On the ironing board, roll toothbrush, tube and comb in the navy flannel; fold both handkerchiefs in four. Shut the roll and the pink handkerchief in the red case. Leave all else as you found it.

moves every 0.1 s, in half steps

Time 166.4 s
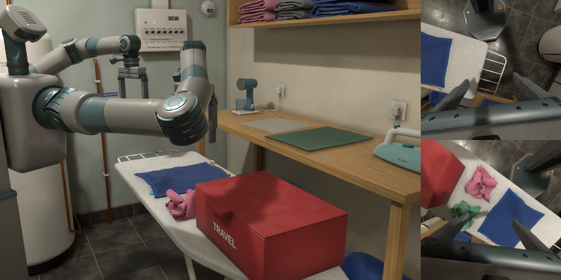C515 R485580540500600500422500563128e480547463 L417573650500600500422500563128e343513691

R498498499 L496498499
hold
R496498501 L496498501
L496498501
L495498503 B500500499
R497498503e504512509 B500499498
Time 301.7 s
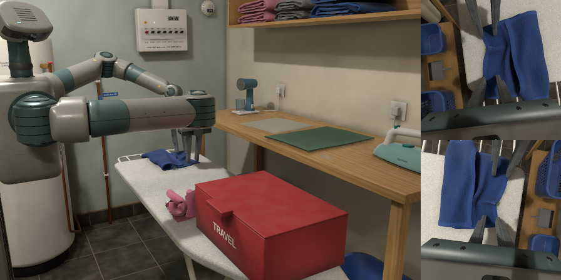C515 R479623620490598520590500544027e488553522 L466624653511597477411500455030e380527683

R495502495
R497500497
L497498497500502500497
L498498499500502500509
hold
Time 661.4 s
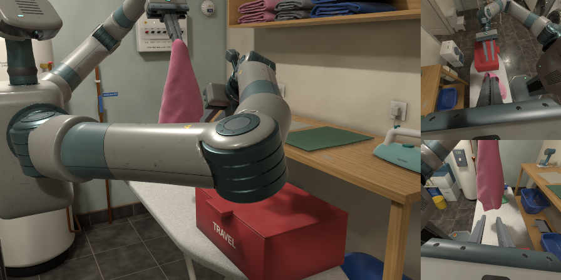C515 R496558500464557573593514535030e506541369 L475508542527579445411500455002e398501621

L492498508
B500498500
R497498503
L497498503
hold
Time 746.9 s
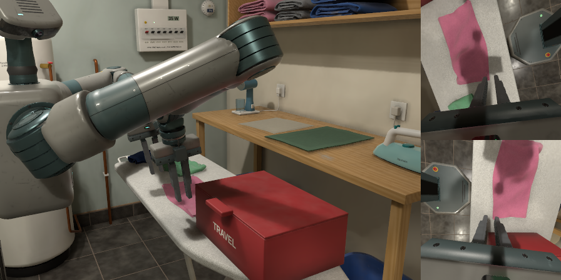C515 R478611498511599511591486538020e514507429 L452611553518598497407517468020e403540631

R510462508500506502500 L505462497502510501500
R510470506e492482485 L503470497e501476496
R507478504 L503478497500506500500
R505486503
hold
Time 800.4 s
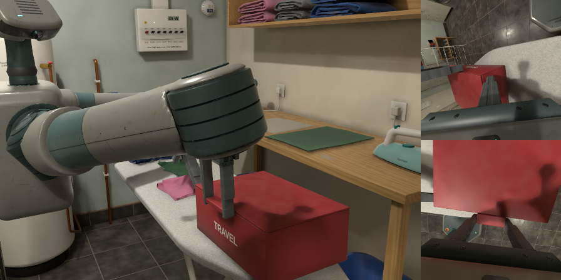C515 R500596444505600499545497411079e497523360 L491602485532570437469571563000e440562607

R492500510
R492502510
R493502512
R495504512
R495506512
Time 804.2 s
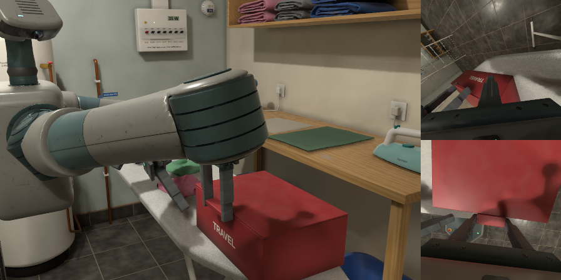C515 R500598445503600501543500410079e497525360 L480608471555568452490562578000e455569585

L531516441521494476500
L534514436523492474500
L536510434522492472500
L537506433521492476500
L539504433519492483500
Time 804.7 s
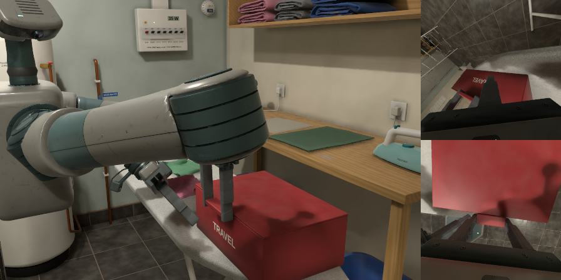C515 R500598445503600501543500410079e497525360 L488612458569564466496551586000e464569562

L542502434516492488500
L542502436514492490500
L542502443513494493500
L537500450511494493500
L530500462509496496500
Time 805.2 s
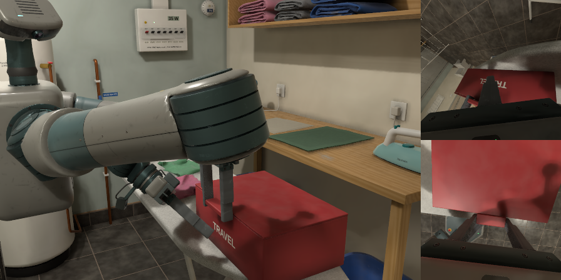C515 R500598445503600501543500410079e497525360 L497612445575562475495542590000e469566543

L522498472507496496500
hold
hold
hold
L498498500
hold
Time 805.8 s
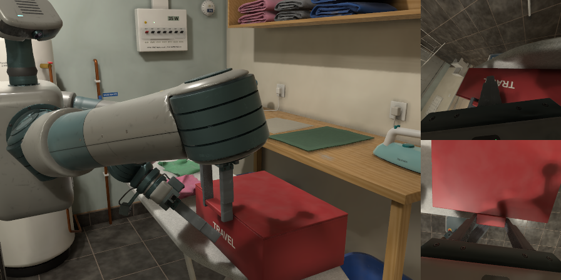C515 R500598445503600501543500410079e497525360 L500612442576562479494539592000e469565538

hold
L500498502
L505498505
L510498508
L513498509
L514498509
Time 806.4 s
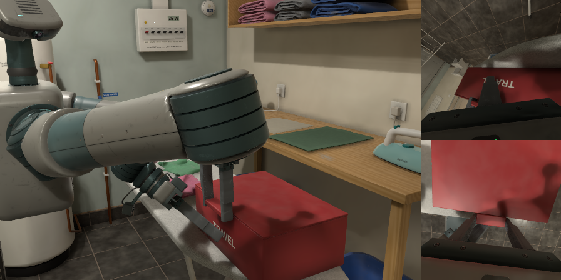C515 R500598445503600501543500410079e497525360 L502613443576561479494539592000e469565539

L514498509
L514498509
L517498510
L517498510
L515498511
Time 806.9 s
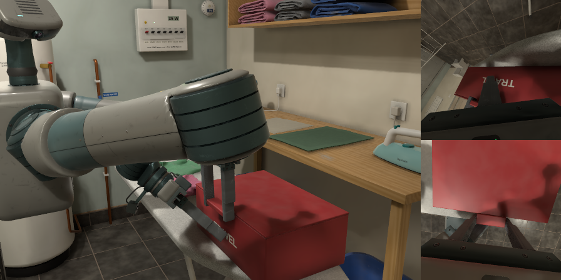C515 R501598445504600502545500411079e497525360 L503613443575562478494540592000e469564541

L513498511
L513498511
L513498511
L515498513
hold
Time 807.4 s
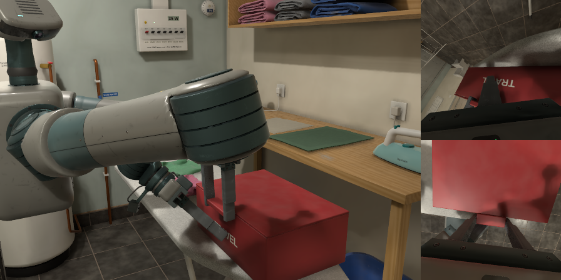C515 R501598445505600502545500411079e497525360 L504613443575562477495540592000e469564542

hold
L515498513
hold
L515498513
L515496513
hold
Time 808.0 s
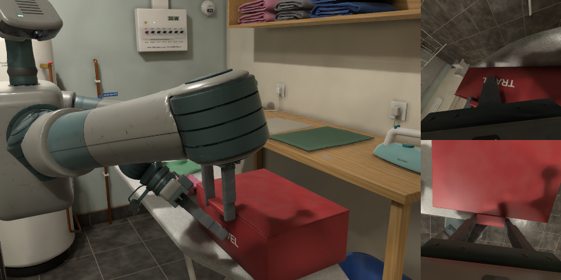C515 R501598446505600503545500411079e497525360 L504613443575562477495540592000e469564542

L515496513
L515498513
hold
L515498513
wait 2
R484496494
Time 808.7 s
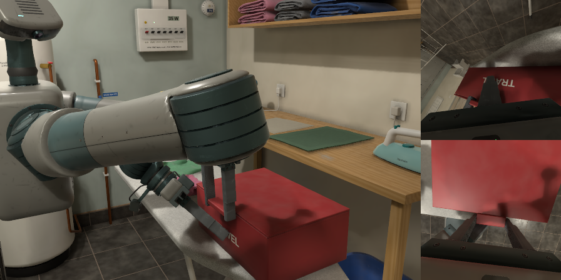C515 R501598446506600503545500411080e497525360 L505613444575562477495540592000e469564542

R484494494 L515498513
R484490494
R485488495
R485484495 L515496513
R485484495
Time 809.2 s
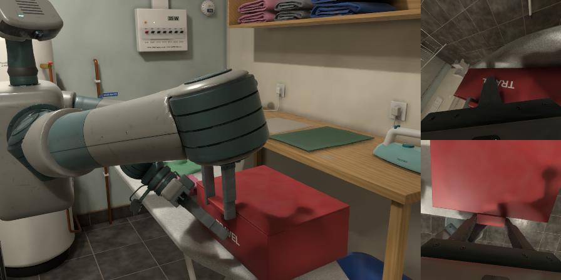C515 R501597446506600503545500411080e497525359 L505613444575562477495540592000e469564543

R485484495
R486486495 L515498513
R486486495
R486484495 L515498513
hold
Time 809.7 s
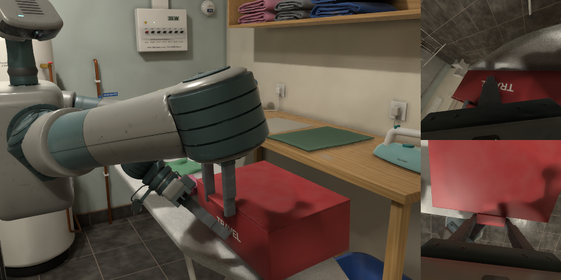C515 R501595446505600503545500411080e497524359 L506613444575562477495540592000e469564543

L515496511
L515496511
L515496513
R486494495 L515496513
hold
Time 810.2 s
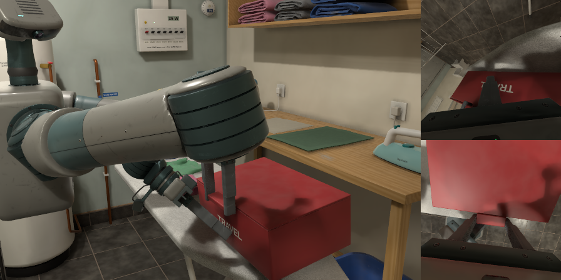C515 R501594446505600503545500411080e497524359 L506613445575562477495540592000e469564543

L515496511
L515496511
L515496513
L515494513
L515494513
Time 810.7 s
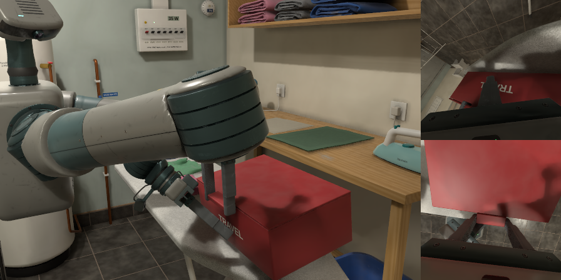C515 R501594446505600503545500411080e497524359 L507613445575563477495540592000e469564544

hold
hold
L511496510
L508496508
L506496507
L503494505
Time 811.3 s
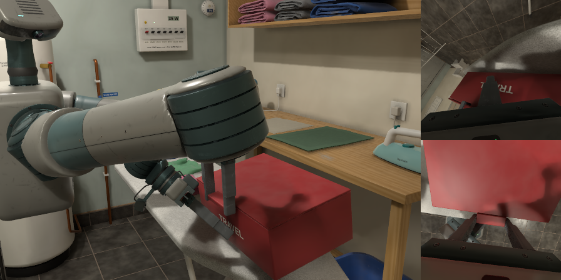C515 R501594445505600503545500411079e497524359 L507613445575563477495540592000e469564544

R486498495 L501494504
R487500497 L501494504
R489500497 L501496504
R489500498 L501496504
R489500498 L499496504
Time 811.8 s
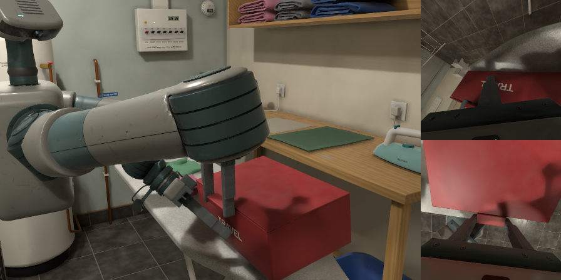C515 R501595445504600502545500411079e497524360 L506613445575562478494540592000e469564543

R491500498 L499496502
R491498498 L499496502
R491498498 L498498500
R491498498 L499498502
R491500498 L499498502
